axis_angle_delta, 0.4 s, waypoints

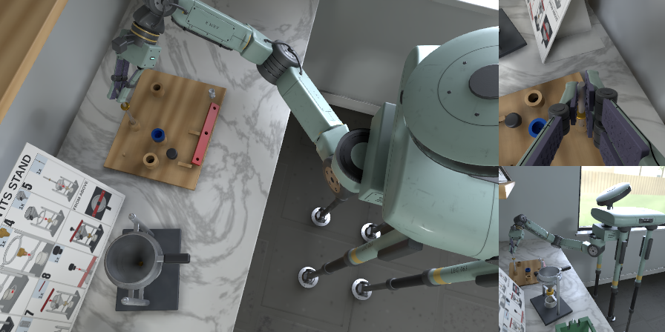R 818 -23 192, 27 72 -64, 94 -35 0, 6. Base. Camera 428 382 1045, 4 -34 -94, -97 -26 5

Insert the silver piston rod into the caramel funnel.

position: -0.8 0.9 5.9; rotation: -0.11 0.07 0.99 0.4; gripper: 0.0
base: 0.0 0.0 0.0
